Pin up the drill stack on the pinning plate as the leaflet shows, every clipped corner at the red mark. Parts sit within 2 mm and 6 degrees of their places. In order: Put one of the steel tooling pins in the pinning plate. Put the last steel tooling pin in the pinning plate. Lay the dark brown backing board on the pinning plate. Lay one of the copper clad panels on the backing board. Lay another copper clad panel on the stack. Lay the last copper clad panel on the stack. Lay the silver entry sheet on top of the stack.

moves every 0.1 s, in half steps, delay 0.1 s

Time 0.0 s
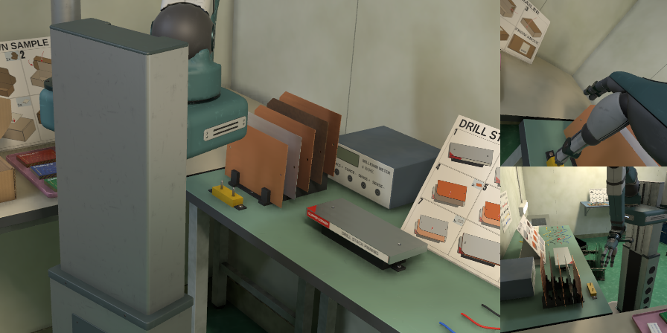C522 R472671713500588548509452587096t515488623i521606624m504606625e475555692

hold
R500494500
R500480500e500482500
R500464500e501466501
R500452500e500454500
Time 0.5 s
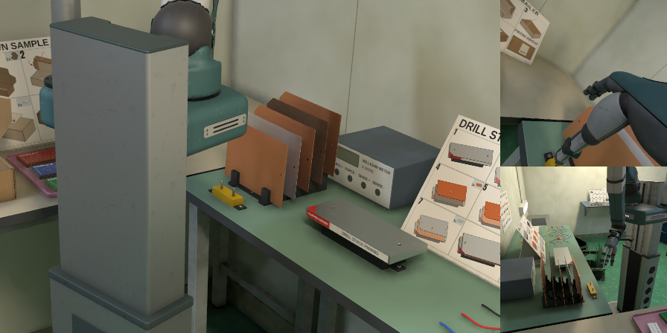C522 R472667713500588548509452587096t515488623i521606624m504606625e475551692

R501450499e500448497
R500450500e500448497
R500458500e500460500
R500474500e500476506
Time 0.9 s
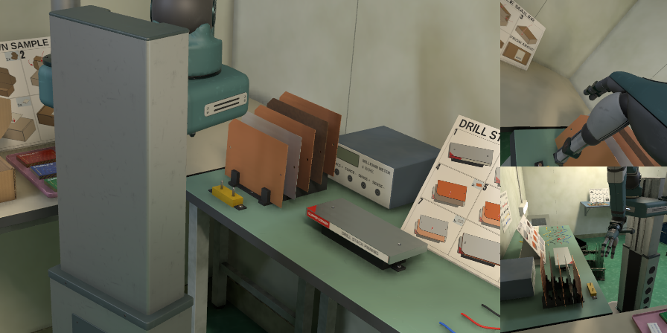C522 R472657713500588548509452587096t515488623i521606624m504606625e475541692

hold
hold
hold
hold
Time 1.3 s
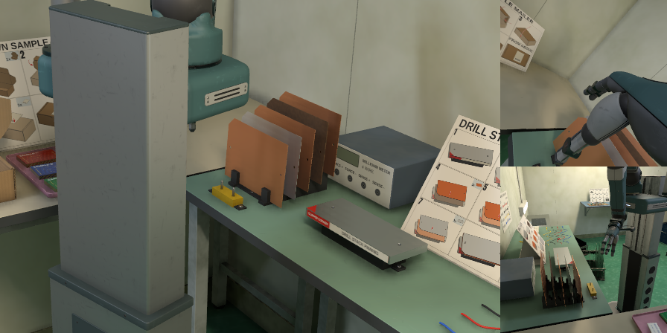C522 R472656713500588548509452587096t515488623i521606624m504606625e475540693

hold
B501500502
B503500509
B506500520
R500500500 B510500533
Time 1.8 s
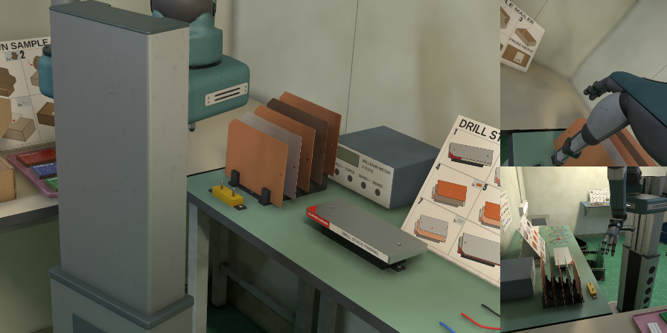C522 R471656713499588548508452588096t515488623i521606624m504606625e474540694

B513501545
R499500501 B516501554
B519501562
B521501569
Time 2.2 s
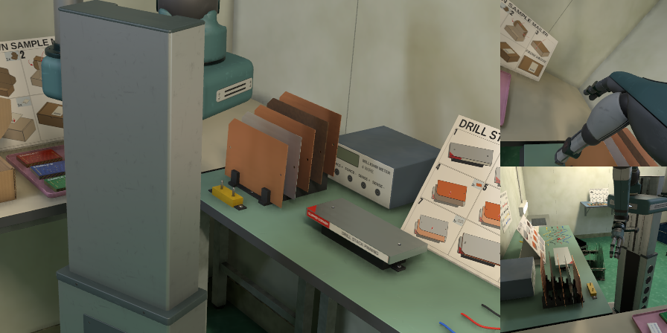C522 R461656718494588547497452588096t515488623i521606624m504606625e466540698

R500500500 B523502575
B524502579
B524502578
R500500500500500500500 B524502577
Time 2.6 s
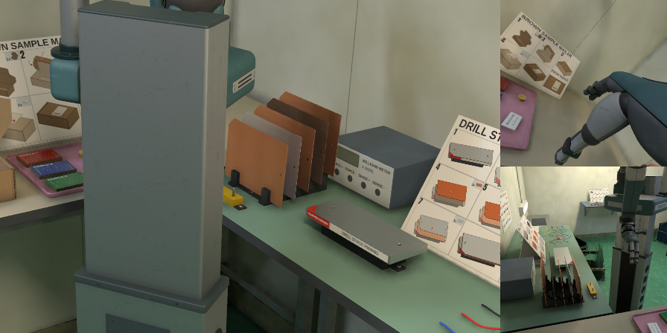C522 R441656723483588545478452585096t515488623i521606624m504606625e451540705

B523502574
B521502570
B520501564
B517501555
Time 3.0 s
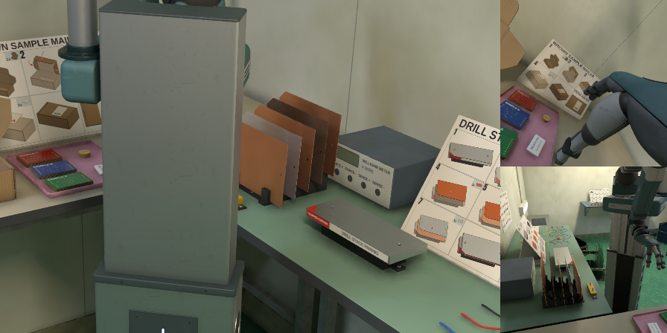C522 R420656724474588540460452578096t515488623i521606624m504606625e434540708

B514501547
B511501537
B507501524
B503500511
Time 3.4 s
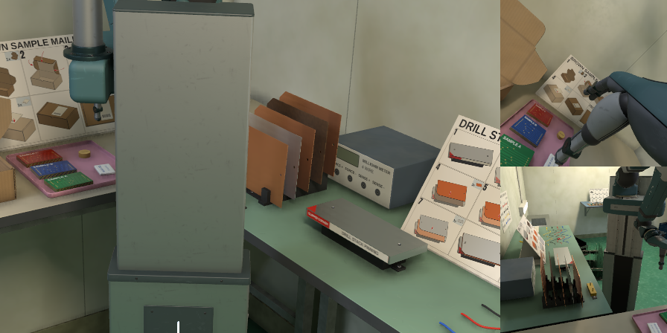C522 R407656722468588536449452572096t515488623i521606624m504606625e423540709

R503498500 B501500499
B500500488
R501500501 B500500476
R501502501500500500500 B500500465
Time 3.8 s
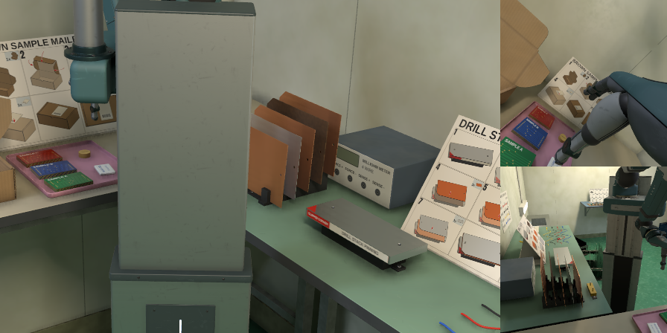C522 R407655722468588536449452571096t515488623i521606624m504606625e422540709

R501500501 B500500455
B500500446
R503500500 B501500437
B501500431
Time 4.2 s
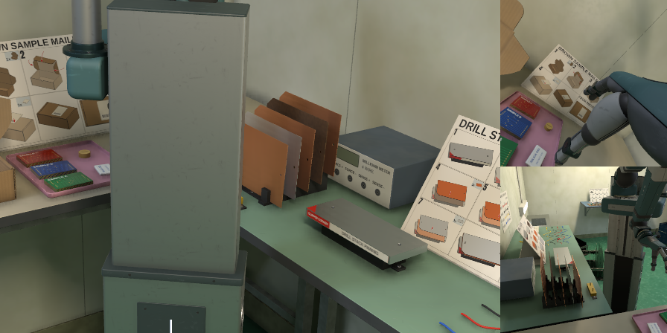C522 R421655731474588540460452578096t515488623i521606624m504606625e437540717

R501500501 B501500425
B500500422
B500500420
B501500420
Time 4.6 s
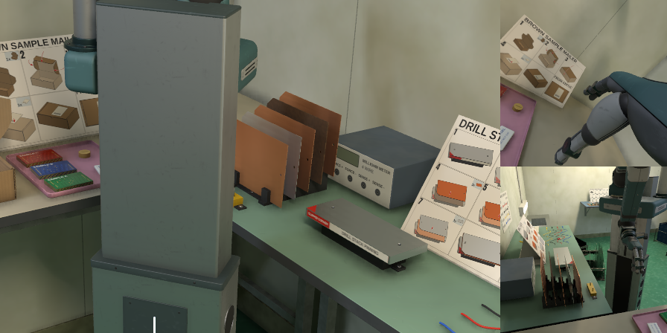C522 R444656740484588545478452585096t515488623i521606624m504606625e457540723

B501500421
B501500425
B500500429
B500500435
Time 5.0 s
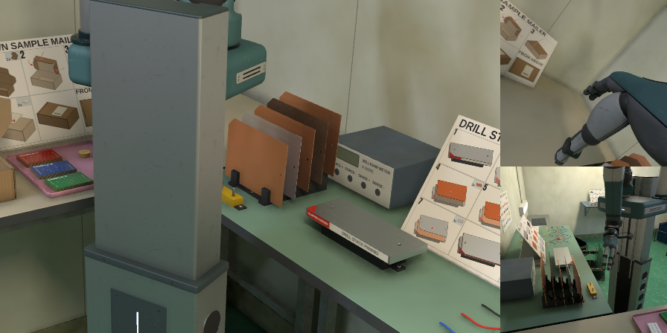C522 R467656744493588547496452588096t515488623i521606624m504606625e472540724

B501500442
B501500451
B500500462
B500500472
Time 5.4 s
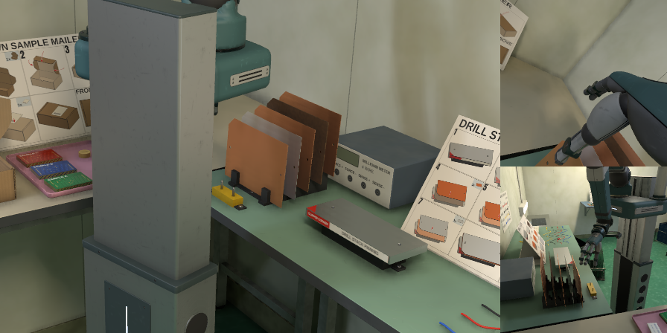C522 R486656743502588548512452587096t515488623i521606624m504606625e488540723

B500500484
R497500500
R499500501
hold
